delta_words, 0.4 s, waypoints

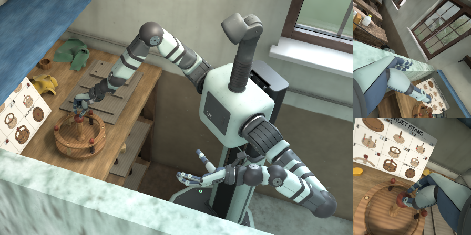R -284 1374 1324, -23 93 -30, -80 0 60, 7, tips 13 25 104, 13 53 105, 5 37 62, -8 33 55. L 145 1107 878, -80 -10 59, 60 -25 76, 81, tips 13 10 103, 18 -89 104, 3 -89 105, -11 -90 102. Base. Camera 1553, 7 72 70, 100 -9 0

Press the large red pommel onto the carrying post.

R down 3 near 1 tipaway 1 tipright 1 close 7t499507500i500494500m500500500r500500500 L right 0 tipaway 0 B500500500
